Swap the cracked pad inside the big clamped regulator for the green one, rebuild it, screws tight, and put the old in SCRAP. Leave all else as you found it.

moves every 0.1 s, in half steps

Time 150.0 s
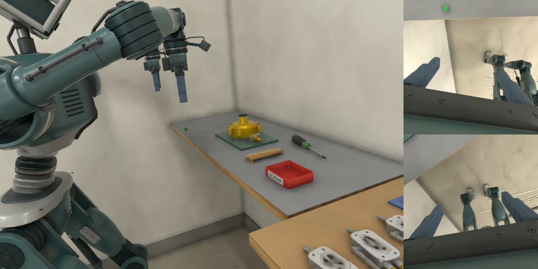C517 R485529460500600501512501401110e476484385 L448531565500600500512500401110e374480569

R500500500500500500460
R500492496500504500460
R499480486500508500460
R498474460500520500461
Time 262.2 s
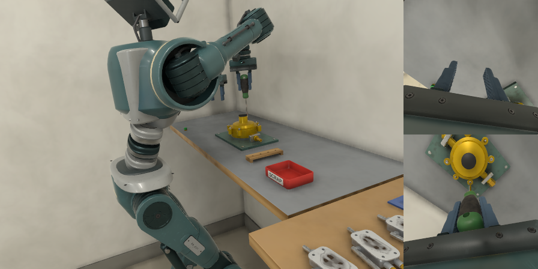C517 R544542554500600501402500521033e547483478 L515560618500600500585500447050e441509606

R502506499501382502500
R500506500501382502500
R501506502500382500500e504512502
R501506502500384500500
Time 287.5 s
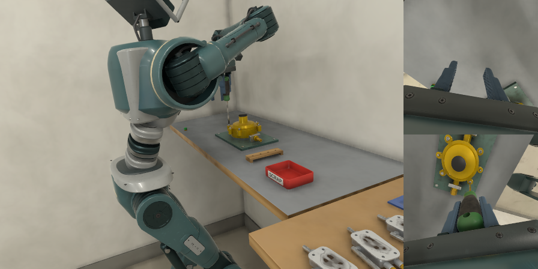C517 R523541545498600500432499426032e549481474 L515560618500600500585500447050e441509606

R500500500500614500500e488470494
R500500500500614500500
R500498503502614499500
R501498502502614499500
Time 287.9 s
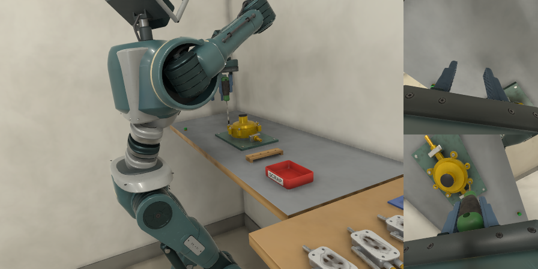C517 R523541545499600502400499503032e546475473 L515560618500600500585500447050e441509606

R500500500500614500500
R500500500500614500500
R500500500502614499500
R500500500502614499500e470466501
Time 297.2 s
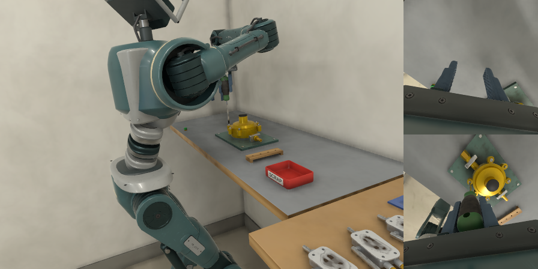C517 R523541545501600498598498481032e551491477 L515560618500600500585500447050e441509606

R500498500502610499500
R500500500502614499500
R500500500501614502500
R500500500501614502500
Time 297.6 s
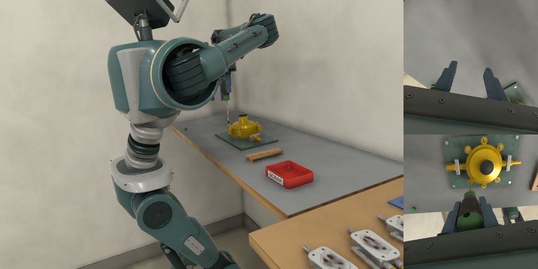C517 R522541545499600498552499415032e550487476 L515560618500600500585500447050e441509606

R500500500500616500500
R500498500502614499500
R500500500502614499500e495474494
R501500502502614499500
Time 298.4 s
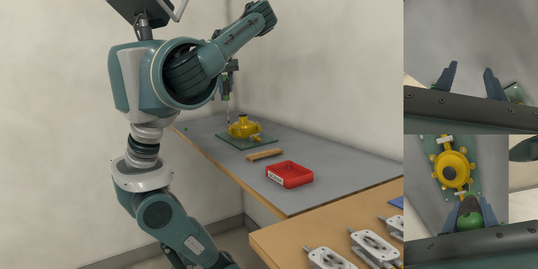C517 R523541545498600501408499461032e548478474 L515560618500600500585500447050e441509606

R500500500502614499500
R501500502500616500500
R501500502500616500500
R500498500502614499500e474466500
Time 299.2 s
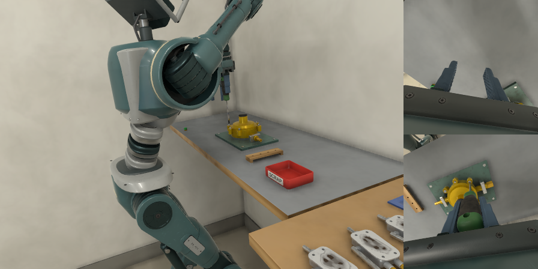C517 R523541545502600502474499597032e539466473 L515560618500600500585500447050e441509606

R500506500500568500500
R500512500500518500500
R500512500500456500500
R500506500500408500500e523520497
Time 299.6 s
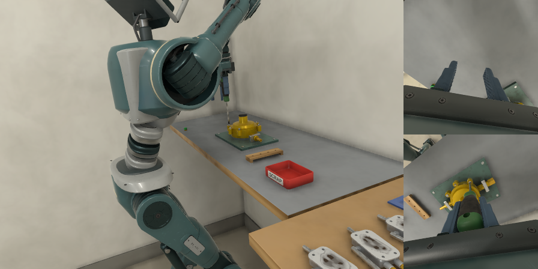C517 R523542545502600501481499598032e537465474 L515560618500600500585500447050e441509606

R500506500500388500500
R500506500500386500500
R501506502498384501500
R501506502500382503500
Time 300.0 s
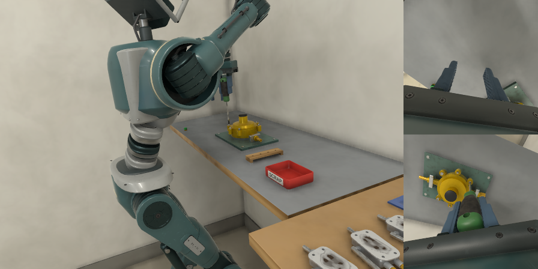C517 R523542545500600502414500550032e543471474 L515560618500600500585500447050e441509606

R500506500500382503500
R500506500501384502500
R500506500500384500500e516526500
R500506500498384501500
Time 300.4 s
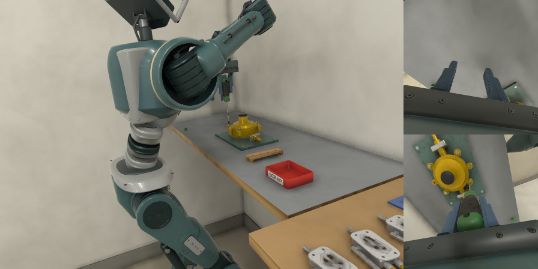C517 R522542545499600501405499468032e547477474 L515560618500600500585500447050e441509606

R500506500498382501500
R500506500500382503500
R502506499500384503500
R502506499500384503500
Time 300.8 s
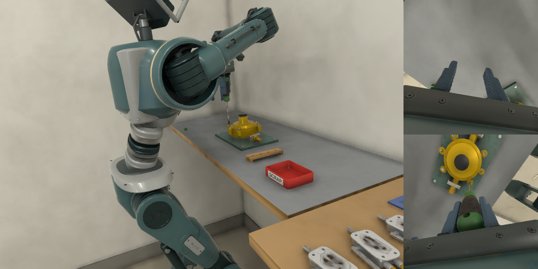C517 R522542545498600499462499407032e550483475 L515560618500600500585500447050e441509606

R500506500498382501500e505520503
R500506500498382501500
R500506500498384501500
R502506499498384501500
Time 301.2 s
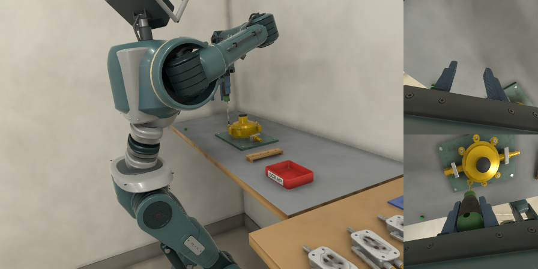C517 R522542545500600498545498411032e550487476 L515560618500600500585500447050e441509606

R502506499498384501500
R502506499498384501500
R503506500498384501500
R503506500498390501500
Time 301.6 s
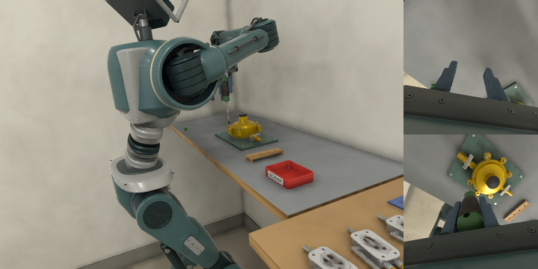C517 R523542545501600498597498475032e551490477 L515560618500600500585500447050e441509606

R501506502500430500500e502504499
R500506500
hold
R501506502500498500500
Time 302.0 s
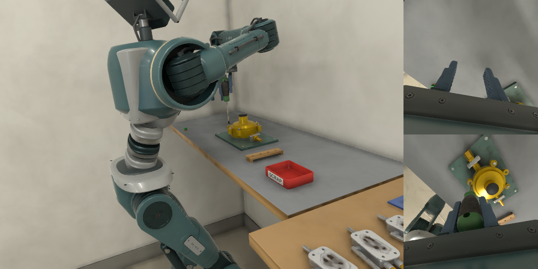C517 R523542545502600498600498495032e551491477 L515560618500600500585500447050e441509606

hold
hold
R500498500
R500492500500506500500
R500490500500546500500
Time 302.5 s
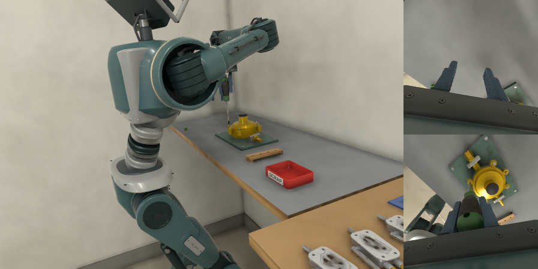C517 R523541545502600498600498494032e551490477 L515560618500600500585500447050e441509606

R500494500502590499500
R500500500502610499500
R500500500500616500500
R500498500501616502500
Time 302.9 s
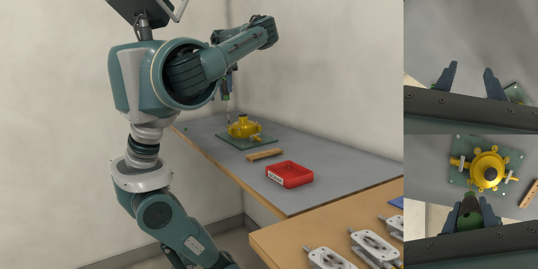C517 R523541545500600497569498427032e550488476 L515560618500600500585500447050e441509606

R500500500502614499500
R500500500502614499500e497478492
R500498500502616499500
R500500500500614500500
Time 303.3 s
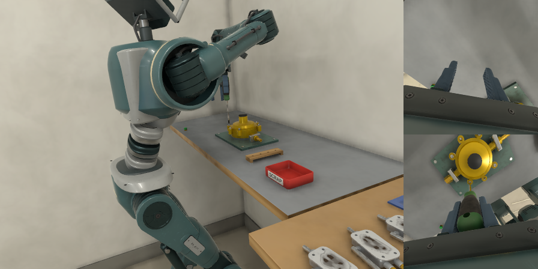C517 R523541545499600499501499400032e550484475 L515560618500600500585500447050e441509606

R500500500501614502500
R500500500502614499500
R500498500502614499500e491470495
R498500501500614500500
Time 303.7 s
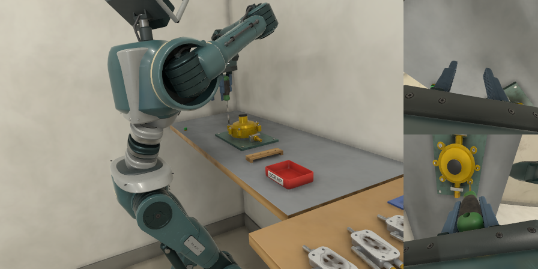C517 R523541545498600501419499442032e548479474 L515560618500600500585500447050e441509606

R500500500500616500500
R501500502502614499500
R501498502502614499500
R500498500500614500500e476466499
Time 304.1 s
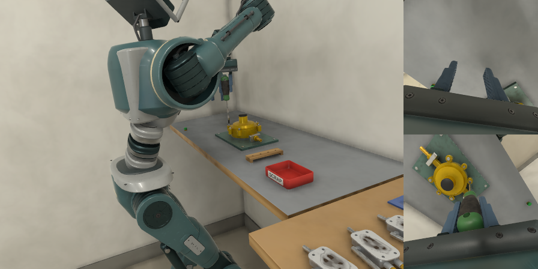C517 R523541545500600502403499523032e546474473 L515560618500600500585500447050e441509606

R500500500500616500500
R500500500502616499500
R500500500502614499500
R502498499500614500500
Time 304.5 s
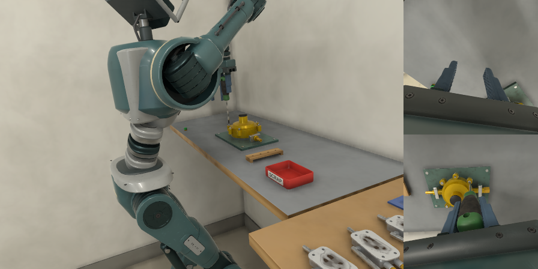C517 R523541545502600502455499589032e540467473 L515560618500600500585500447050e441509606

R502500499500606500500
R500508500500566500500
R500514500500516500500
R500510500500454500500
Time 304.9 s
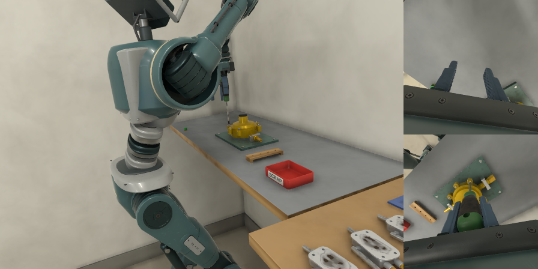C517 R523542545502600501502499600032e536464474 L515560618500600500585500447050e441509606

R500506500500406500500
R500506500500382500500
R500506500498378501500e530532496
R501506502498378501500
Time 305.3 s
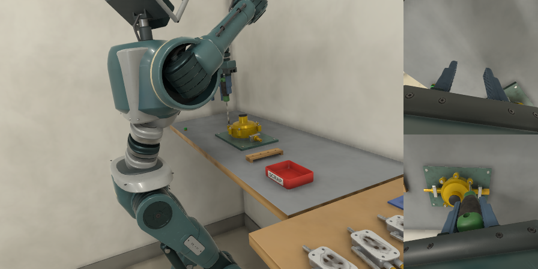C517 R523542545501600502431499573032e542469474 L515560618500600500585500447050e441509606

R500506500498378501500
R500506500500378503500
R500506500500376503500e520530500
R500506500500376503500
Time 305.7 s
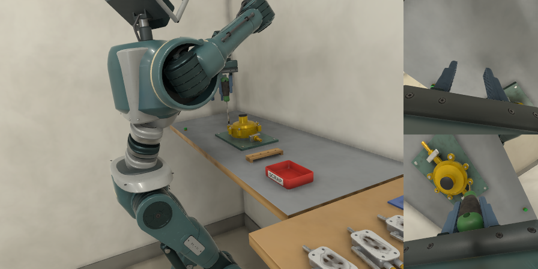C517 R523542545499600501400499492032e547476474 L515560618500600500585500447050e441509606

R500506500500378500500
R500506500498378501500
R502506499498378501500
R502506499498378501500
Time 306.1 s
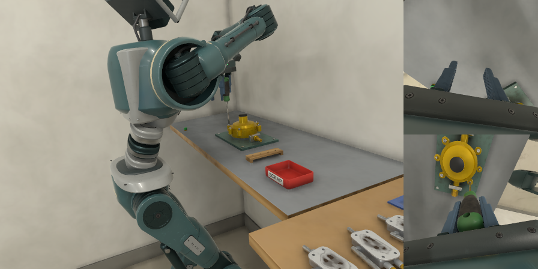C517 R522542545499600500444499417032e549482475 L515560618500600500585500447050e441509606

R502506499498378501500
R502506499498376501500e505520503
R502506499498378501500
R502506499498378501500
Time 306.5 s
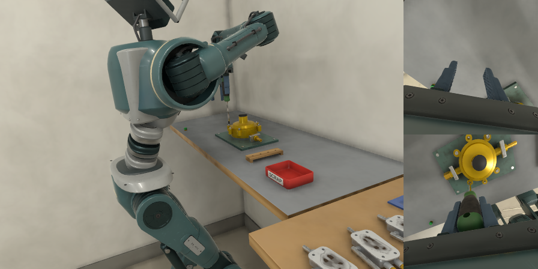C517 R523542545499600498530499405032e550486476 L515560618500600500585500447050e441509606

R500506500498378501500
R500506500498378501500
R501504502498384501500
R503494500498416501500
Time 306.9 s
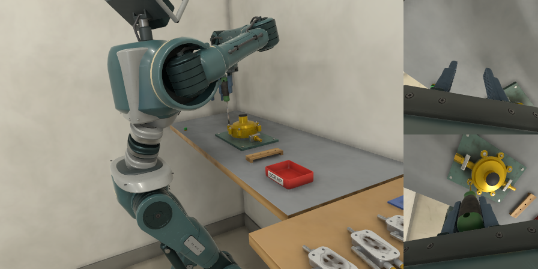C517 R523542545501600498593498462032e551490477 L515560618500600500585500447050e441509606

R500484500500452500500
R500486500500478500500
hold
hold
